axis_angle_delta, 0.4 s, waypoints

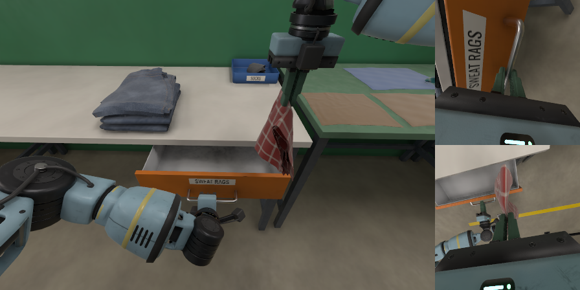R 576 -153 1044, -1 0 -100, -1 -100 0, 5. L 533 26 706, 79 -2 -61, -61 1 -79, 12. Base. Head 0 42. Camera 225 0 1228, 74 0 -67, 0 -100 0

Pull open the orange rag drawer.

right position: -0.1 0.0 0.1; rotation: 0.39 -0.83 -0.39 0.1; gripper: 0.5
left position: -7.4 0.1 0.1; rotation: 0.78 0.53 -0.34 0.6; gripper: 0.8
base: 0.0 0.0 0.0
head: -0.2 0.0
